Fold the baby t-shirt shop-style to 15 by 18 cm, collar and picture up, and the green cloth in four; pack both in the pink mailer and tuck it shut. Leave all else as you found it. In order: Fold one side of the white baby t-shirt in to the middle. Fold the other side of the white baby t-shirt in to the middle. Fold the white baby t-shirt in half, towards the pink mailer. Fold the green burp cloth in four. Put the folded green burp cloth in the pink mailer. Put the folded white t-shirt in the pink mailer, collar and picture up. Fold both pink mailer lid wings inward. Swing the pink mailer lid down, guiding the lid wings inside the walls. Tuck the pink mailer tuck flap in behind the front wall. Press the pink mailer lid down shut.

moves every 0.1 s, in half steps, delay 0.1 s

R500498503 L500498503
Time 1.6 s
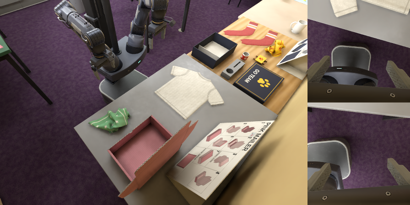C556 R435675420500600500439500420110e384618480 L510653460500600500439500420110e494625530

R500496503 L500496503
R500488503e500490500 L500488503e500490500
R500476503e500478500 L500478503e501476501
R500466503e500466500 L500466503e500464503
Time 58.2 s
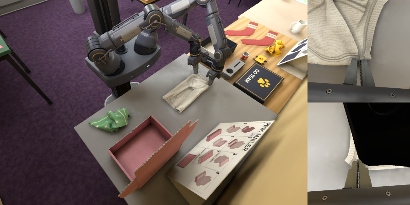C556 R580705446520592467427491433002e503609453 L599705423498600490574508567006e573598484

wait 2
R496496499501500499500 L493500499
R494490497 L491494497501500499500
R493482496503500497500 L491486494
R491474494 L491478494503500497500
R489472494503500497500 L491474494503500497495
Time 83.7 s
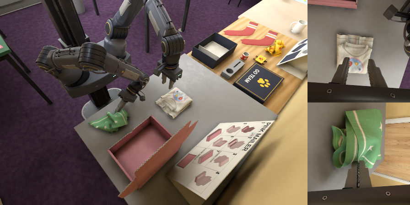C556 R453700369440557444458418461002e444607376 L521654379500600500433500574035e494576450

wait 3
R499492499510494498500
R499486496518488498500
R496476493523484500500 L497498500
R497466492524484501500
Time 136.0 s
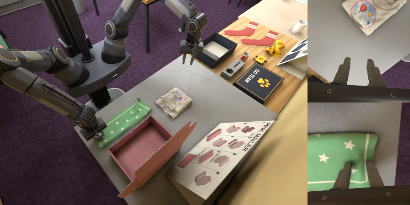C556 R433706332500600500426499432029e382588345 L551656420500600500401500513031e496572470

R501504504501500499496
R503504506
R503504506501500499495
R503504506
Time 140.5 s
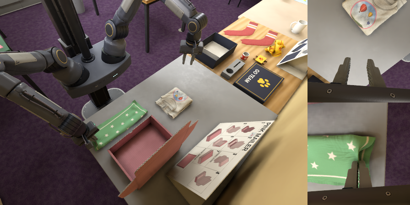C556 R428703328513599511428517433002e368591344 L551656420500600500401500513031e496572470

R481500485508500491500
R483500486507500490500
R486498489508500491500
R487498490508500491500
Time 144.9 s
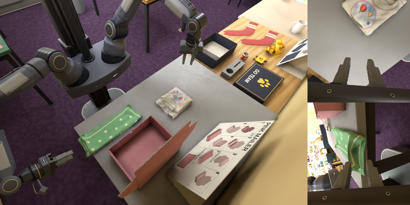C556 R406698308566544561468590470028e338635335 L551656420500600501401500513031e497572470

R497502500508500489500
hold
hold
hold
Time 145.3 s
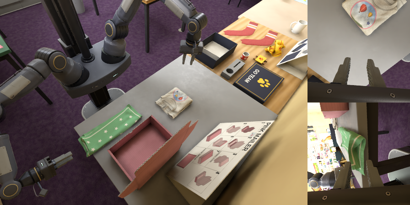C556 R405699307570534564476594477028e339642334 L551656420500600501401500513031e497572470

hold
hold
R503498503
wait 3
R503494506493500510496
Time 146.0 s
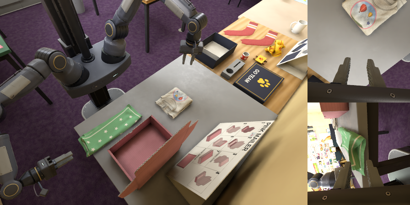C556 R406699307569534564476594477028e339642334 L551656420500600501401500513031e497572470

R509490508486500517490
R517484514480500520500
R523484519482500519484
R527482524482500519500
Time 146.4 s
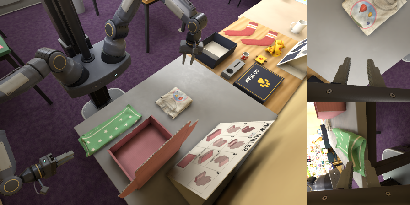C556 R407698308566545560467589469018e338634335 L551656420500600501401500513031e497572470

R530482526482500521496
R529486525482500521500e507440513
R530488524482500519500
R527496521483500517500
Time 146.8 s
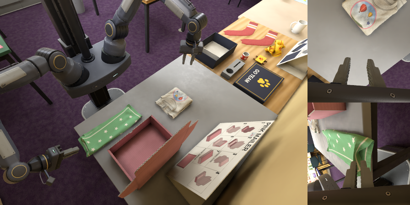C556 R413694313558561554455579459007e339620337 L551656420500600501401500513031e497572470

R526500522483500517493
R524506521485500516500
R523508522486500514500
R523510519487500516500
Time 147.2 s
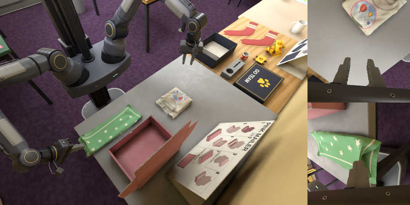C556 R419695317550574546446568450000e343611339 L551656420500600501401500513031e496572470

R520510520487500516500
R517510517490500510500
R514510517
R512510514
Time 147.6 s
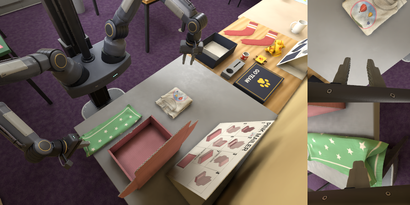C556 R423697320543581540440558445000e348606339 L551656420500600501401500513031e496572470

R511510511
R512508514
R512506514
R513504515
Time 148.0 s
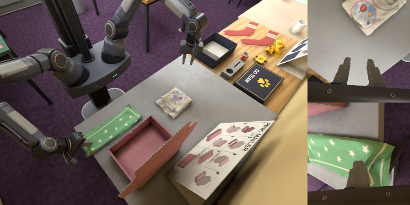C556 R426699323542582539440558445000e349606338 L551656420500600501401500513031e496572470

R514504514
R514504514
R513502515
R512500514
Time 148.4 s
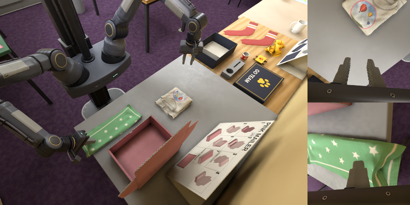C556 R429701326542582539440558445000e351606338 L551656420500600501401500513031e496572470

R509500508
R504500504
hold
hold
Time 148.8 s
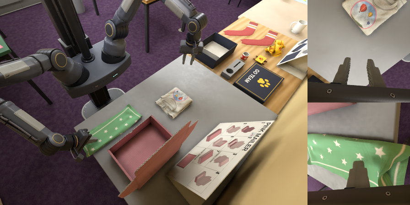C556 R431701327542582539440558445000e352606337 L551656420500600501401500513031e496572470

hold
hold
R499498501
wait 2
R496496501493500507510
R493492499486500514517
R491488497482500519500
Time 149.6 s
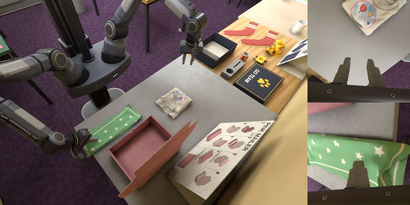C556 R430701327541583538439556444000e352605338 L551656420500600501401500513031e496572470

R487486496483500520526
R484484496483500520500
R483484495482500519524
R483488495482500519500e521466518
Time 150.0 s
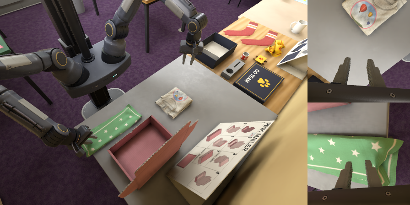C556 R427698326528593526432538437032e358596342 L551656420500600501401500513031e496572470

R483492495482500519500e521472515
R484496493483500517500
R483500492483500517500
R482504493486500517500
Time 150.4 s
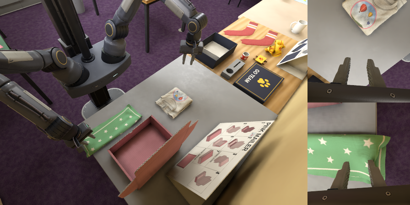C556 R424697324516598513428521434035e362589346 L551656420500600501401500513031e497572470

R483506495486500517500
R486508495483500517500
R490510496485500516500
R493512499490500510500
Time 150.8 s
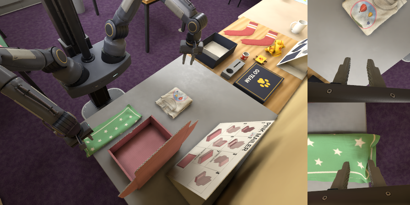C556 R421699323504600503426504432035e368586347 L551656420500600501401500513031e497572470

R496516501
R499520501
R500520503
R501516501
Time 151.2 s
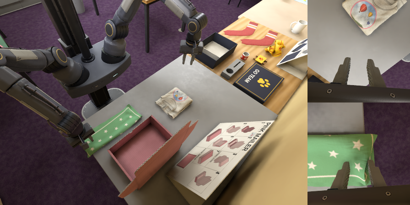C556 R421702323501600500426500432035e371586347 L551656420500600501401500513031e497572470

R499510501
R499506501
hold
hold
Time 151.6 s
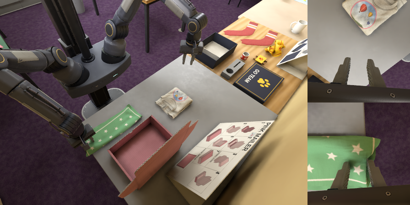C556 R421705323501600500426500432035e372588345 L551656420500600500401500513031e496572470

R499498501500500500490
R499498501500500500490
R500498500500500500490
hold
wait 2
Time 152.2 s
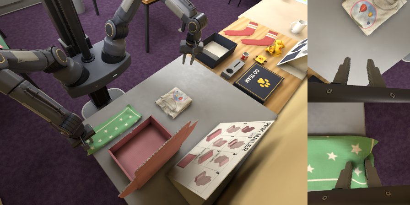C556 R421705323501600500426500432025e372588345 L551656420500600501401500513031e496572470

R499498501500500500492
hold
R499500501500500500492
R499500501
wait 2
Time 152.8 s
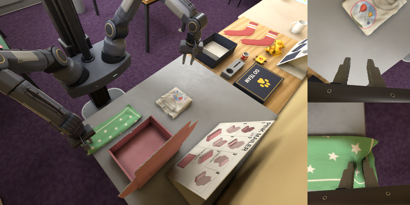C556 R421705323500600500426500432017e372588345 L551656420500600501401500513031e497572470

R499498501500500500493
hold
hold
hold
R499500501500500500496
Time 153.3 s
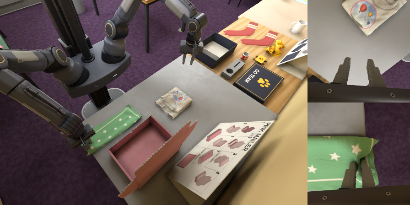C556 R421704323500600500426500432010e372588345 L551656420500600500401500513031e497572470

hold
R497500500500500500504
R499500501500500500495
hold
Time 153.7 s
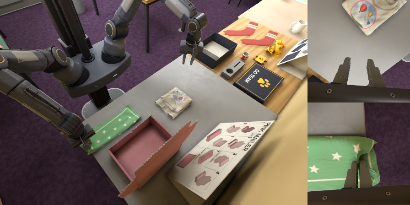C556 R421704323500600500426501432004e372588345 L551656420500600500401500513031e497572470

hold
hold
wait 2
R499498501497500503500
R499496501493500507500
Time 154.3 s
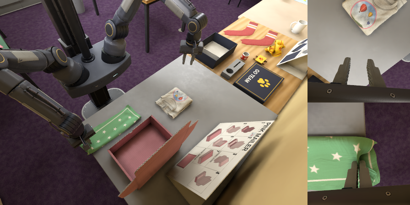C556 R421704323500600500426500432003e372588345 L551656420500600501401500513031e497572470

R500490503490500510500
R504482504490500510500
R503476506490500510500
R503474506490500510500
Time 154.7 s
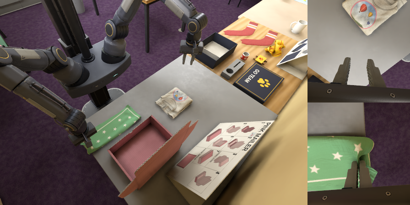C556 R421702323494600494427491433003e376586347 L551656420500600501401500513031e497572470

R503474506489500511500
R504476504489500511500
R503480506490500513500
R500486503492500511500
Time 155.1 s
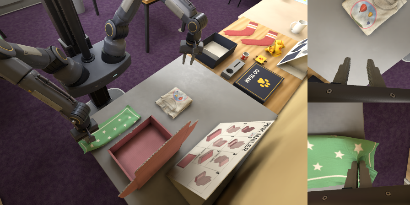C556 R422697324486598487428481434003e380582351 L551656420500600501401500513031e496572470

R500492503492500509500
R499496501496500504500
hold
hold
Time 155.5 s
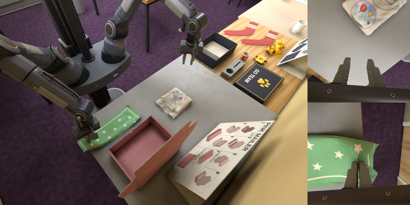C556 R422696324481597483429474435003e383581352 L551656420500600500401500513031e496572470

hold
R499502501
R499506501501500499500
R497512503
R496516501503500497500
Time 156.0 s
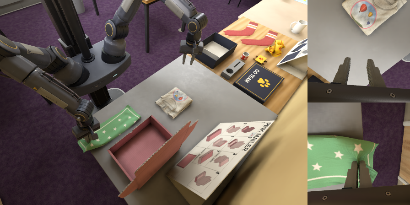C556 R422697324481597483429475434003e383582352 L551656420500600500401500513031e496572470

R496522501
R496522501500500497500
R496522501500500497500
R496520501e497516486
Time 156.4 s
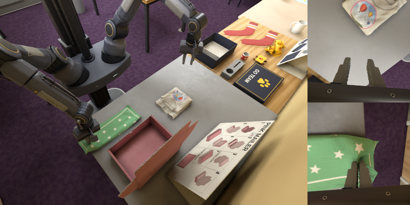C556 R422701324483597485428477434003e384583350 L551656420500600500401500513031e496572470

R496514501503500497500e496514487
R497510503503500497510e496508493
R497504500503500497509
R497500500501500499516
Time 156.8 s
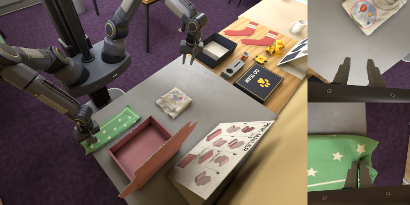C556 R421704325485598486428479434003e383585348 L551656420500600500401500513031e496572470

R494500497503500497500
R494500497504500496514
R493498496506500494500
R493498496504500493521
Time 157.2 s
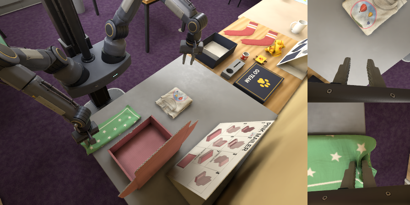C556 R420705324487598488427482434012e381586347 L551656420500600500401500513031e496572470

R491498494504500493500
R493498496506500494528
R493498496506500494500
R493498496506500494500
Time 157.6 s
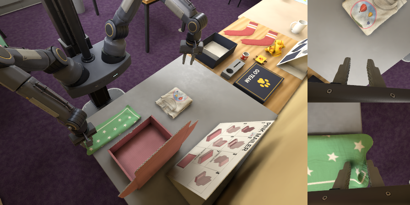C556 R419704323491599492427488433038e377586347 L551656420500600500401500513031e496572470

R491500494506500494500
R493498496506500494500
R494494497508500491500
R496486496510500487500
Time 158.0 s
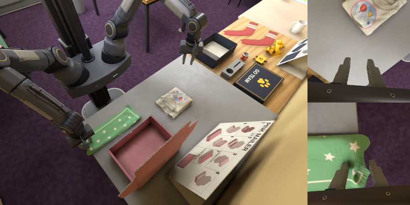C556 R418704322495600496426494432040e374587346 L551656420500600501401500513031e496572470

R494478494511500486500
R494474494511500486500
R493476493513500487500
R491482492514500486500
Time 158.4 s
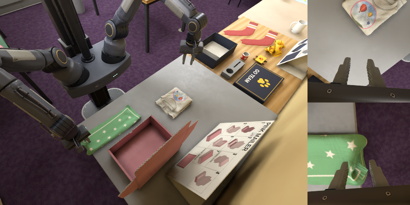C556 R417701320504600503426506432040e366587347 L551656420500600500401500513031e496572470

R491488489518500481500
R491494489519500477500
R488496486522500474500
R486498486522500474497
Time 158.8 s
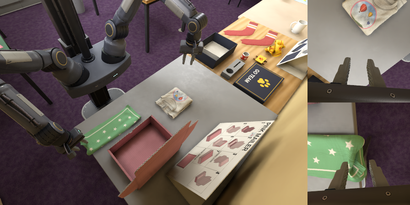C556 R416698318517597516428523434040e358591346 L551656420500600500401500513031e496572470

R486498483522500474500
R486498483522500474500
R486496483521500476500
R486498486521500476500
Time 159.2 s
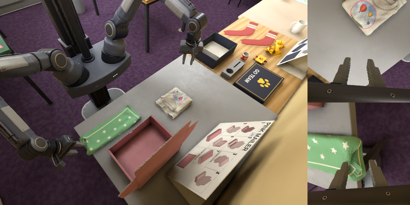C556 R413698314534589531435545440037e349600342 L551656420500600500401500513031e496572470

R487498490521500476500
R487500490524500476500
R490500493522500477500e477564483
R493502493519500477500
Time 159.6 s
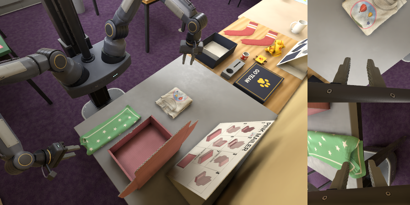C556 R410698311548576544444565448037e343611339 L551656420500600500401500513031e496572470

R493506496518500479500
R493508496520500480500
R493510496521500478500
R493510496519500477497
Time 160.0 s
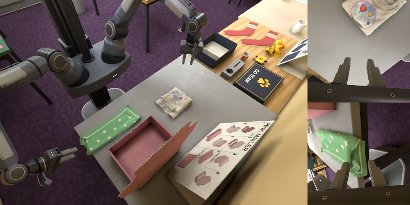C556 R408699310559561554455580459037e339623336 L551656420500600501401500513031e496572470

R494510497519500477500
R496510499518500479500
R497508500520500480500
R499504501518500481500
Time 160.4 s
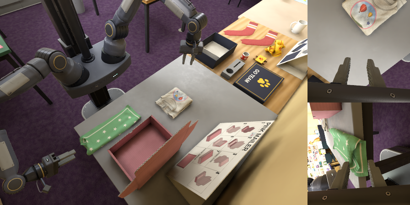C556 R407701309567543561469590471034e339636334 L551656420500600501401500513031e496572470

R500500503513500487500
R500498503
hold
hold
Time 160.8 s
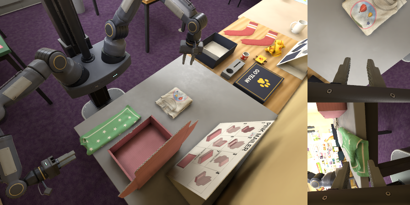C556 R407702309570530564478595480034e340644333 L551656420500600501401500513031e496572470

R497500506503500497497
R497500511504500493500
R495502520506500491500
R492502526507500493500
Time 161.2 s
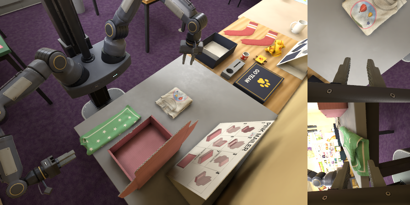C556 R407702310571527565480596481034e340645334 L551656420500600501401500513031e496572470

R492504528507500493500
R493504530506500494493
R498504528506500494500
R502504524506500494500
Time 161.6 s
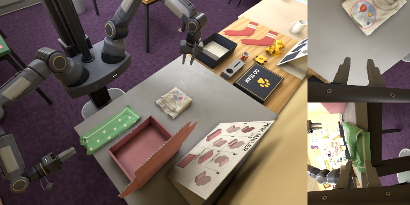C556 R405703315572521566485598486024e337647335 L551656420500600501401500513031e496572470

R506504520504500496500
R510502515
R514500517
R516500518
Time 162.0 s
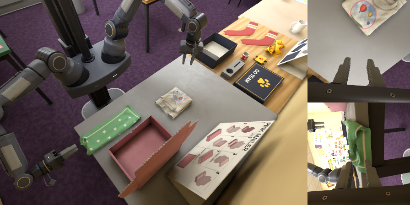C556 R407704319573517566487599489024e335648336 L551656420500600501401500513031e496572470

R516500518
R516500515
R516500515
R513500515
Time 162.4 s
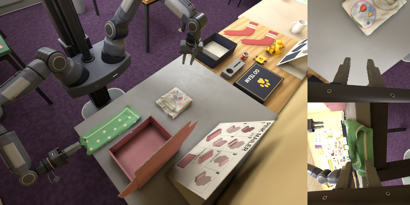C556 R410705322573517566487599489024e335647336 L551656420500600501401500513031e496572470

R509500511
R504498507
hold
hold
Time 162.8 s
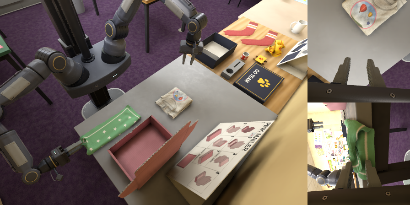C556 R412705324573517566487599489024e335647336 L551656420500600501401500513031e496572470

hold
R500500503500500500493
R500500503500500500487
R501502504
R501502504499500499484
hold
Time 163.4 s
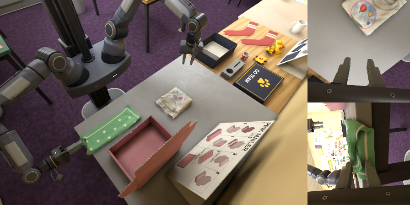C556 R412705324573517566487599489017e335647336 L551656420500600501401500513031e496572470

hold
R500498503500500500494
hold
hold
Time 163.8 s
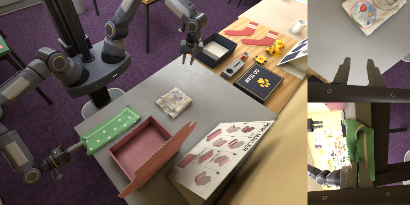C556 R412705324573517566488599488002e335647337 L551656420500600501401500513031e496572470

hold
R499498501
R499496501497508503500e482496510
R496492501497514506500
R493484504496520507500
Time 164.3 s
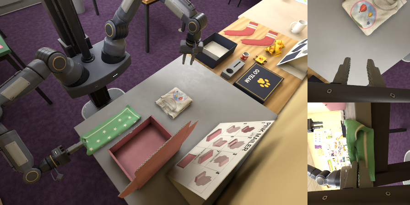C556 R412705324574518565487598488002e333647337 L551656420500600501401500513031e496572470

R493480504494520506500
R492480503494520506500
R493482502496518507500
R494482503497518506500
